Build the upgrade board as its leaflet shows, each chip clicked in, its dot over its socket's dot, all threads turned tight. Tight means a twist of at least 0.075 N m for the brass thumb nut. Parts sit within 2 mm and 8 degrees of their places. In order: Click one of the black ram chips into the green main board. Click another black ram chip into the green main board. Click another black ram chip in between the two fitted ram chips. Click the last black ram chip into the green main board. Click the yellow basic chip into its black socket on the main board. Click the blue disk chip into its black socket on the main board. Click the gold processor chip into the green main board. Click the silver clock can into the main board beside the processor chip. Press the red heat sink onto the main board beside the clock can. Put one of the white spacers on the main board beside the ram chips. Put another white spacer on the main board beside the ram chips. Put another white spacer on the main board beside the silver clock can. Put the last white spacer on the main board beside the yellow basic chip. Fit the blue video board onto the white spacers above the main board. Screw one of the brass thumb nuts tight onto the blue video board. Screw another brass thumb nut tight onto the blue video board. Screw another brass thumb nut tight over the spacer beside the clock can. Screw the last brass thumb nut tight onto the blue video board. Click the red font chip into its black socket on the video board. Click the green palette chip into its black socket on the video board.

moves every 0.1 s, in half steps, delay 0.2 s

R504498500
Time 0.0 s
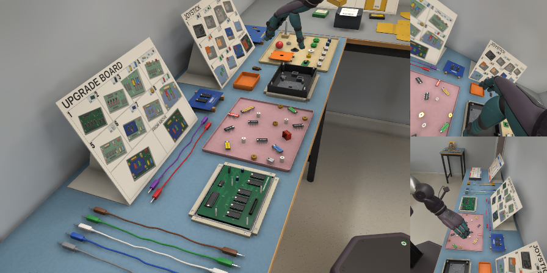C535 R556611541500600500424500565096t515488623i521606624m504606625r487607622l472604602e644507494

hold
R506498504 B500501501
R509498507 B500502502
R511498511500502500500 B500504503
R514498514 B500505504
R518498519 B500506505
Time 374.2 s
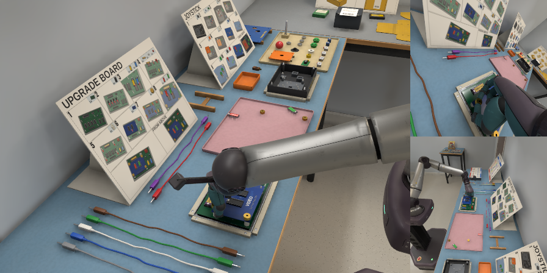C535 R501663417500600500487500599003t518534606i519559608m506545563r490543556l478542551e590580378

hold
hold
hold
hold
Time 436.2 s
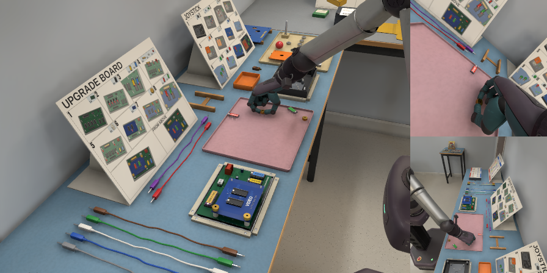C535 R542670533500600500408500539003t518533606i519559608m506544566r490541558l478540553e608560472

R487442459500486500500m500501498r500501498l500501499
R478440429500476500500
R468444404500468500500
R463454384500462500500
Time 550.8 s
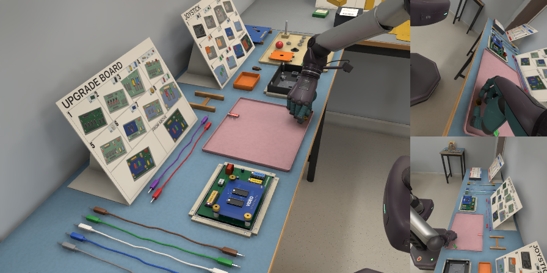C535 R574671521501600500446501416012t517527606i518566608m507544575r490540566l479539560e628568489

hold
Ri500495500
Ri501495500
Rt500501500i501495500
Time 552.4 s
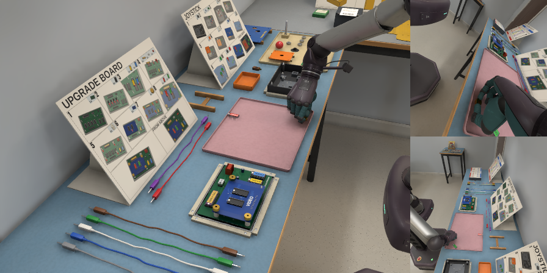C535 R573671521500600500446501416003t518533606i518559608m507544567r490540559l479540553e628568489

R495458484m500500497l500501498
R486444467
R472440440500502500500m500501498r499501499
R457442415
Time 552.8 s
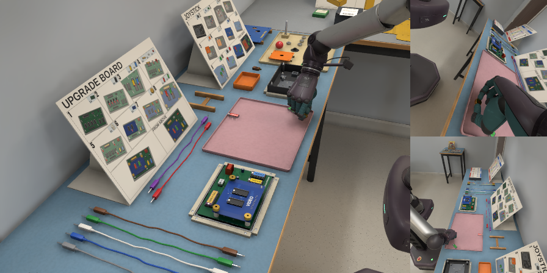C535 R573666519500600500446501416003t518533606i518559608m507544564r490541557l479541552e629565486

R445452391500504500500
R440460379r500502499
R438470374498504500500
R436476372
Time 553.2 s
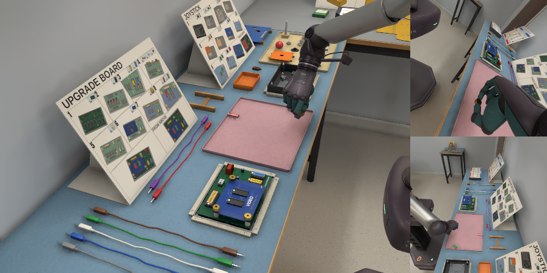C535 R563657502501600501444501417004t518533606i518559608m507545563r490542556l478541551e627558475

R436482372498504500500
R436486372
R436492370500504502500
R436494370500504502500
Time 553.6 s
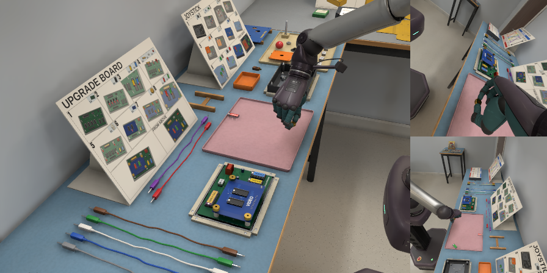C535 R554654484501600500443501418004t518533606i518559608m507545563r490543556l478541551e625553466

R436498370
R436502372500504500500
R436506372
R436510374500504500500
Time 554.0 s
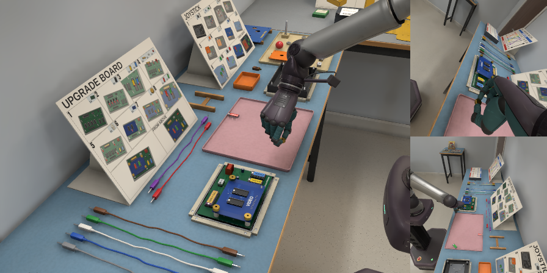C535 R542654460501600500441501419004t518533606i518559608m507545563r490543556l478541551e622551459

R440514379500504502500
R447522393
R461528416
R472532442498502502500
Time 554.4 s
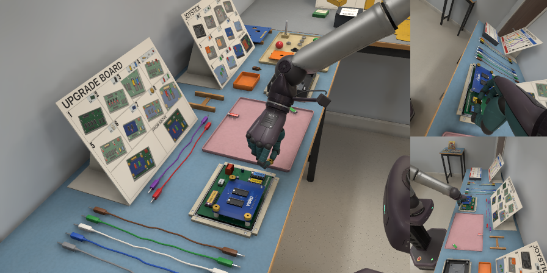C535 R533656443501600501440501420004t518533606i518559608m507545563r490543556l478541551e616552458

R486528467
R495522486
R500512496
hold
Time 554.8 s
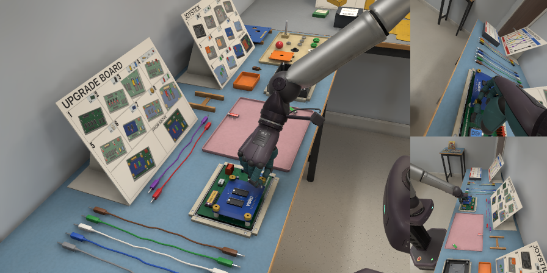C535 R529661436500600500439500421004t518533606i518559608m507545563r490543556l478541551e611554460

R502502500
hold
hold
hold
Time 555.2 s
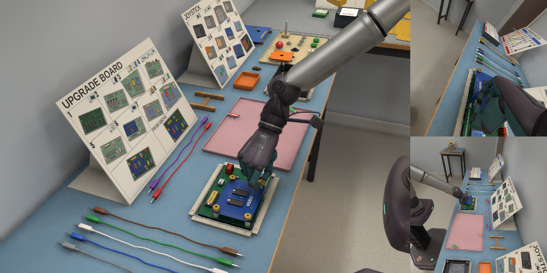C535 R529662436500600500439500421004t518533606i518559608m507545563r490543556l478541551e610554461

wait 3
R504498502
hold
hold
R502498502
Rt499503498
hold
hold
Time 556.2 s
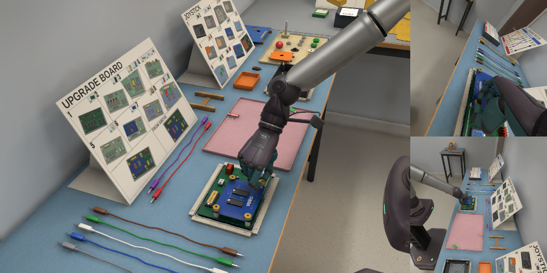C535 R529662436500600500439500421003t518533606i518559608m507545563r490543556l478541551e611554461

R502500500
R502502500
hold
R502504500
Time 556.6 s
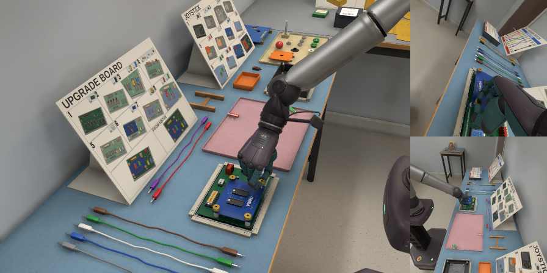C535 R529662436500600500439500421003t518533606i518559608m507545563r490543556l478541551e610554461

R502504500
R502504500
hold
R502502502
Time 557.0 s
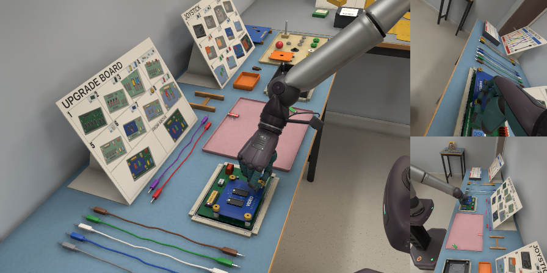C535 R529663436500600500439500421003t518533606i518559608m507545563r490543556l478541551e610555462

R502502502
R502504502
hold
hold
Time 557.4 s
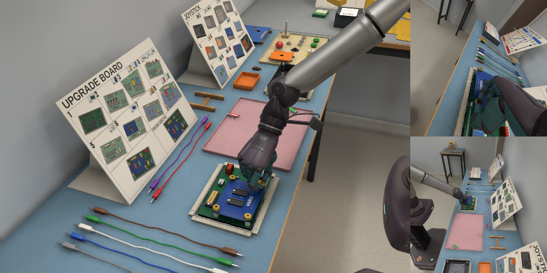C535 R529664436500600500439500421003t518533606i518559608m507545563r490543556l478541551e610555462

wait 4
R502500500
R502500498
R502500496
R504500496
hold
R506500498
R508500500
R506500502
R506500504
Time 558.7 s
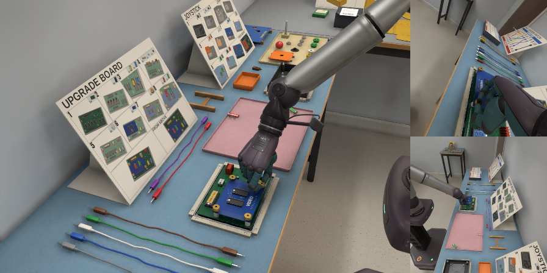C535 R529664436500600500439500421004t517534606i518560608m507545563r490543556l478541551e610555462

R504500506
R502500506
R500500506
R498500504
R496500502
R496500500
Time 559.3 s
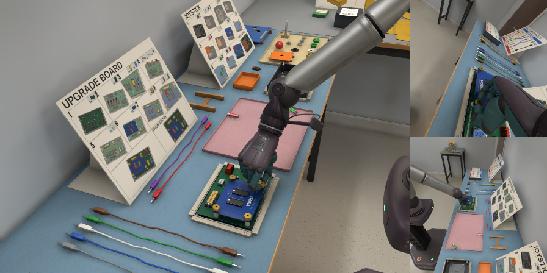C535 R529664436500600500439500421003t517534606i518560608m507545563r490543556l478541551e610555462

R498500498
hold
R500498496
R502498498
R504498500
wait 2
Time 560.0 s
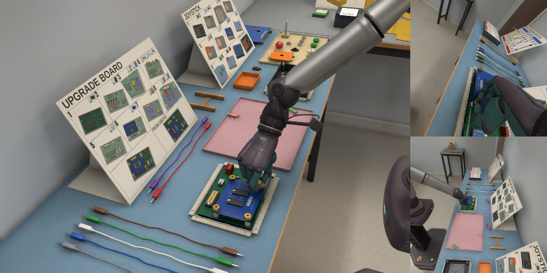C535 R529664436500600500439500421004t518533606i518559608m507545563r490543556l478541551e609555462

R504498502502500500500
hold
hold
R502500500
hold
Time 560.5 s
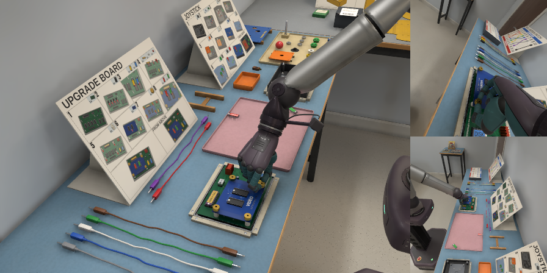C535 R529664436500600501439501421003t518533606i518559608m507545563r490543556l478541551e610555462

hold
Ri502493497
Rt500504498i502492496
R504500502500504500500
R504500502500522500500t500505498
R504498502500546500500
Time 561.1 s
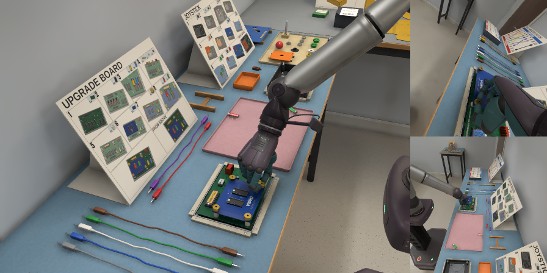C535 R529664436500600501438501421003t518533606i519559608m507545563r490543556l478541551e610555462

R504500502500578500500
R506500504500600500500
R506498504500592502500
R504500502500570502500
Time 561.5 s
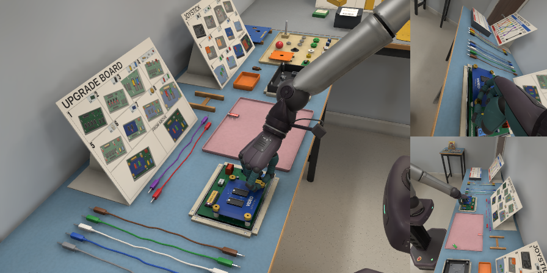C535 R529664436501600500412501453004t517533606i519559608m507545563r490543556l478541551e614551454

R504500502500550500500
R504500502500540500500
R504500502502536500500
R504500502502536500500
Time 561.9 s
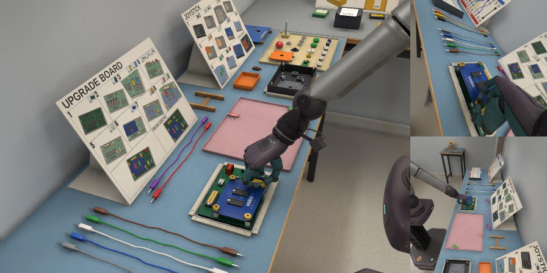C535 R529664436501600500402501481003t517533606i519559608m507545563r490543556l478541551e616549445

R504500502500536500500
R504500502500534500500
R504500502500532500500
R504500500500528500500
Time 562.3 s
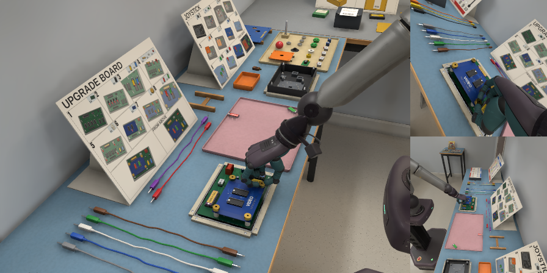C535 R529664437501600500400501501003t517533606i519559608m507545563r490543556l478541551e617548436

R504500500500528500500e501500452
R504500502500528500500
R504500502500528500500
R504500502500528500500
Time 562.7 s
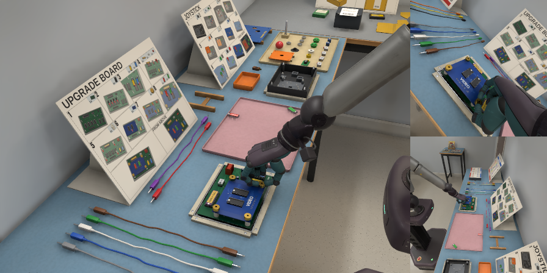C535 R529664436501600500401501516003t517533606i519559608m507545563r490543556l478541551e617548428

R504500500502528500500
R504500500502528500500e498508442
R504500500502536500500
R504500502500550500500e497520414
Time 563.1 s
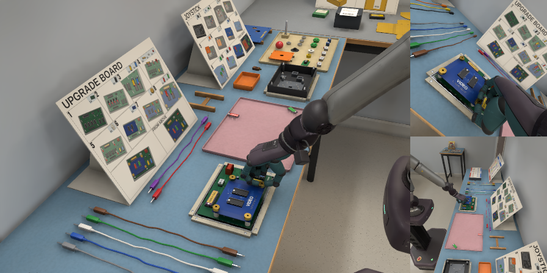C535 R530664436501600500404501530004t517533606i519559608m507545563r490543556l478541551e617549419

R504500502500566500500t502505498
R504500500502580502500e492544374
R504498500502598502500
R504498500502614502500
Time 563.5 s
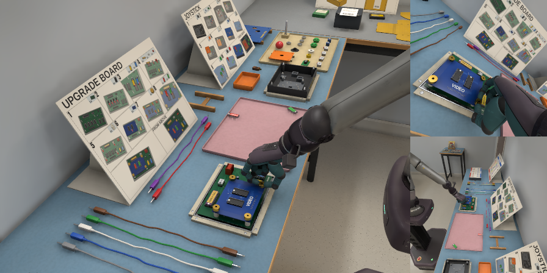C535 R530664436500600500422500563004t518533606i519559608m507545563r490543556l478541551e616553404

R504498498502624500500
R502500498500624500500t500504498i500495497
R502500496500608500500t500501499i500499499
R502500498500578500500t500499500i500502500
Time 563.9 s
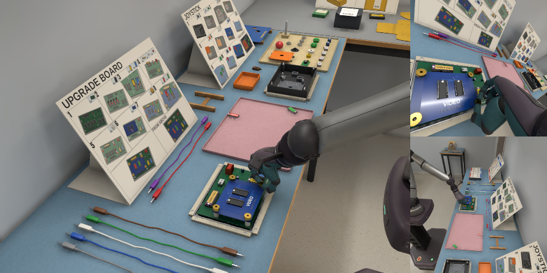C535 R530664436500600501478499598004t518533607i519558608m507545563r490543556l478541551e611564383

R502500500500522500500t500496500i500504500
R500500502498466498500t500495501i500505500
R500500504498414498500
R500500504498382498500t500499500i499503500m500499503r500498502l500499502
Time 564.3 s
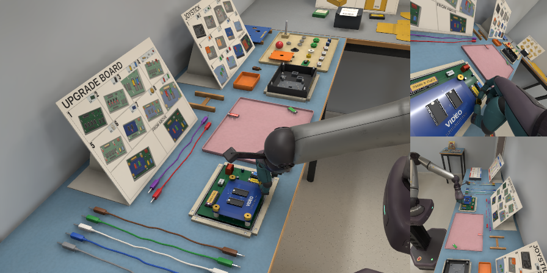C535 R530664436500600501494499600009t518530607i519562608m507545563r490543556l478541551e607569379

R500502502500364500500m500499507r500497504l501497503
R502502502500366500500m500498507r500498507l500498505
R502500500500394500500m500500506
R500498498500424502500m500500505r500500504
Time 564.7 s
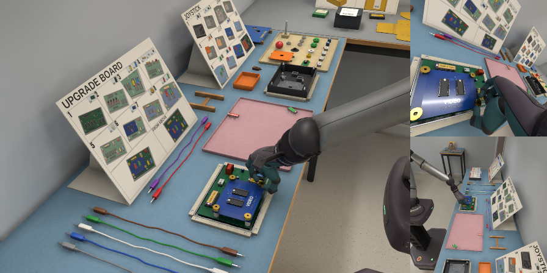C535 R530664437501600500426501568011t518528607i518565608m507543569r490540561l478539555e615556395

R500498498500448502500r500500502l501500502
R500498500498460502500r500500502
R502498502498464500500r500500502l501500502e502484562
R500498502498464500500r500500502l500500502
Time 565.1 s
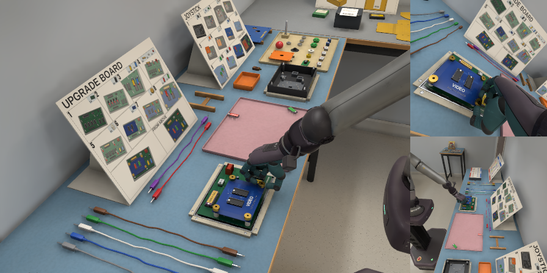C535 R530664436501600501410500544011t518529607i518565608m507543573r490541564l479539557e617550411

R500498502500464500500
R500498502500464500500
R502498502500468502500
R502498502500470502500m500500501
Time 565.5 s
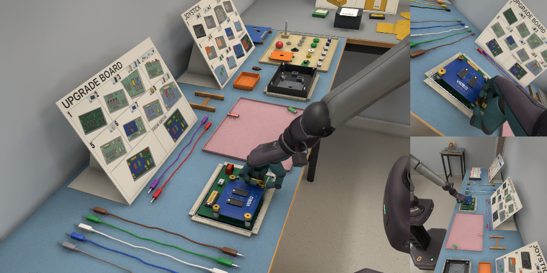C535 R529664436501600501403501525011t518529607i518565608m507543574r490541566l478539559e616548422

R502498500500472502500
R502496500500472500500
R502496500498474500500e501500552
R502498502498474500500
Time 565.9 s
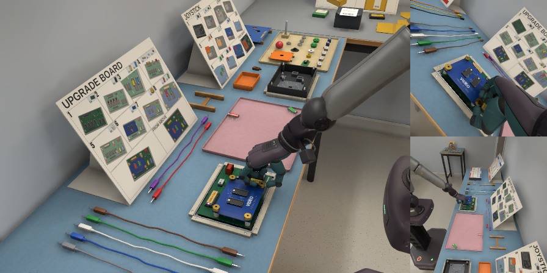C535 R529664436500600501400500509011t518529607i518565608m507543574r490541566l478539559e617548432

R500498500498472500500
R500498500500472500500
R500496500500472500500e501506544
R500498500500472500500
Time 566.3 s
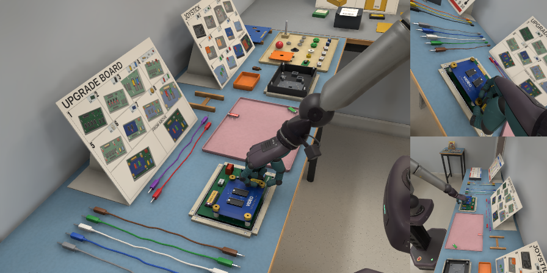C535 R529664437501600500400501494011t518529607i518565608m507543574r490541566l478539559e617548440

R500500500500464500500e497508546
R500500500498444500500
R500498500498424502500e485520583
R498496500498404502500t499505500i500494500
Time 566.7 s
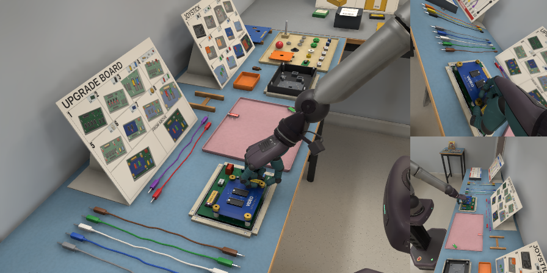C535 R529664436501600501403501474011t518529607i518565608m507543574r490541566l478539559e616549447

R498496498498384502500
R500498498498368500500t500505500
R500498500498360500500t501498500i501494500
R502500500500362500500i501494499
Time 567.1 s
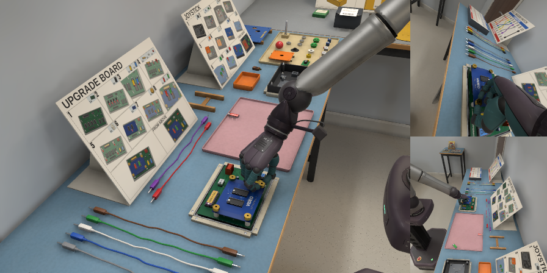C535 R529664436500600501434501425005t517532607i518560608m507543574r490541566l478539559e611555463

R502500502500380500500t500499499i500499499
R504502502500418500500t500504498i501497497m500500499r500500499
R504500504500478498500t500506497i501495496m500500497r500500497l501500498
R504500504500536498500t500506497i501493496
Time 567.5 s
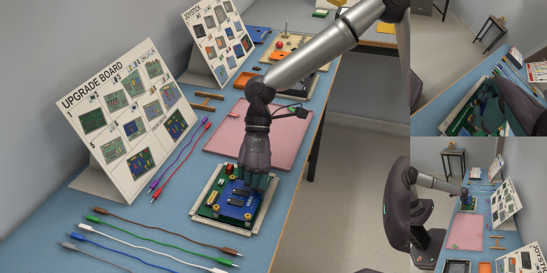C535 R528664435500600500497500400006t518531606i518559608m507543574r490541566l478539559e599564474

R504498504500590500500i501492496m500500497r500500497l501501497
R504498504502622500500m500500497r500500497l501500497
R506500504502642500500m500500497
R506500506500642500500m500500497r500500497l500500498
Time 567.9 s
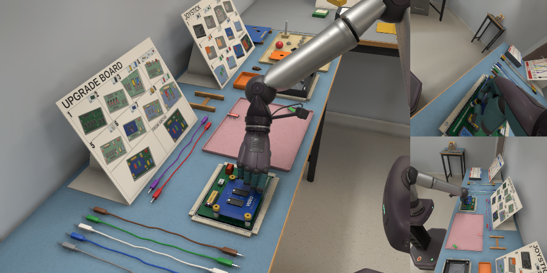C535 R528664436500600500456500410003t517533606i518558608m507543570r490540562l479539556e605560470

R506500506500630502500m500500497r500500497l500500498
R506502504502616502500
R506502504502600500500m500500497r500501497l500501498
R506500502500576502500
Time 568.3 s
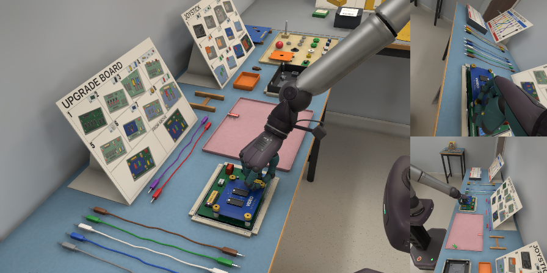C535 R529664436501600500412501453003t517533606i518558608m507543567r490540559l479539554e615551455

R506500502500554502500t502504498i501493497m500500497
R504500502500538502500m500501498r499501499l500501499
R504500502500532500500
R504500502500530500500
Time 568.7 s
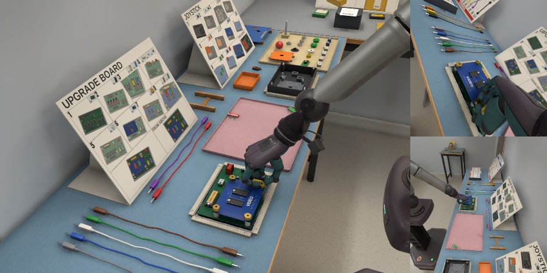C535 R529664437501600500401501486003t517533606i518559608m507544564r490541557l479541552e617548442

R504500500500530500500m500501499r500501499l500501499
R504500500500530502500
R504500500500530502500
R504500500500528502500e501500450
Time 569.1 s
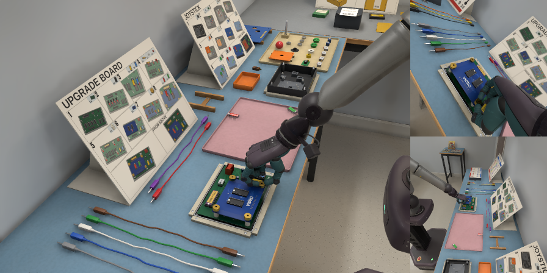C535 R529664437501600500400501504004t517533606i518559608m507545563r490542556l478542551e617548434

R504500502500528500500
R504500502500530500500
R504500502500534500500e500506434
R504500500500538502500
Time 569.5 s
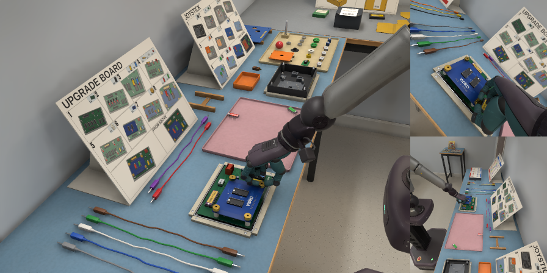C535 R529664437501600500402501519004t518533606i518559608m507545562r490543556l478542551e617548426

R504500500500538502500e500512430
R504500500500538502500
R504500500500538502500e498514438
R504500500500540502500
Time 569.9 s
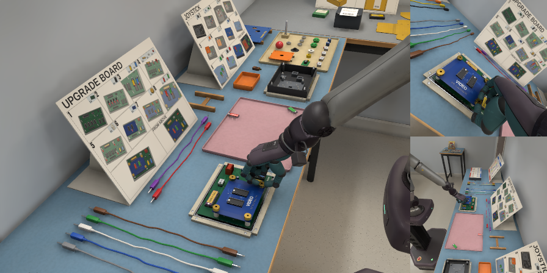C535 R530664436501600500407501536004t518533606i518559608m507545562r490543556l478542551e617549415

R502500500500540502500
R504500500500564502500e492530410
R504500500500596502500
R504498500500626502500
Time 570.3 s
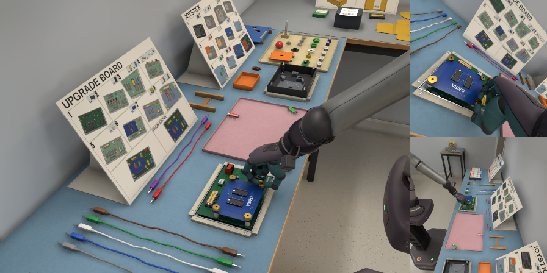C535 R530664436501600501418500557004t518533606i518559608m507545562r490543556l478542551e616552405

R504498498500640502500
R502498498500632502500t500502499i500497499
R502500498500612502500t500500499i500501500
R502500498500562502500t500497500i500503500
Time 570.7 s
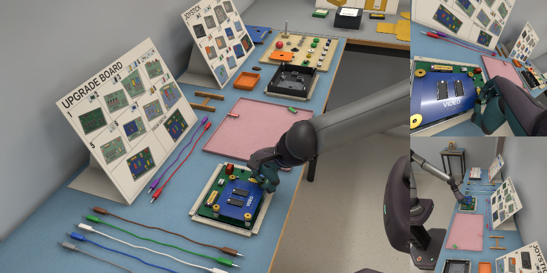C535 R530664436501600501473500596004t518533606i518558608m507545562r490543556l478542551e610564384

R502500502500502502500t500495501i499505500
R500498504498442502500t500495501
R502498506498398500500t500498500i499504500m500499502r500499501l500499501
R500498504498370500500m500499506r500497503
